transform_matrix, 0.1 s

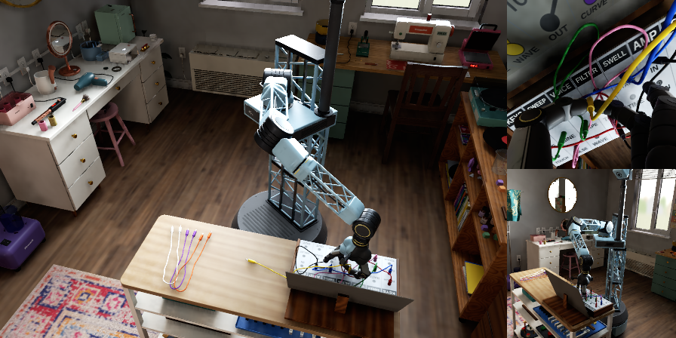R 297 760 81, 4 -5 -100, 8 -100 6, 5, tips 0 -17 157, 30 95 176, 0 11 160, -30 95 176. Base. Camera 1189 1318 1410, -46 -62 -63, -80 60 0
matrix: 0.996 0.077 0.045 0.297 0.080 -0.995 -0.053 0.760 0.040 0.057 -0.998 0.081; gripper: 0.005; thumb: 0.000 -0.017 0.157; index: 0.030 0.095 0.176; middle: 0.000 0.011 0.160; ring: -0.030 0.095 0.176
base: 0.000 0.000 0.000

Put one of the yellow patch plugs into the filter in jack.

matrix: 0.995 0.087 0.043 0.304 0.090 -0.994 -0.055 0.749 0.038 0.059 -0.998 0.079; gripper: 0.000; thumb: 0.000 0.003 0.144; middle: 0.000 -0.020 0.137
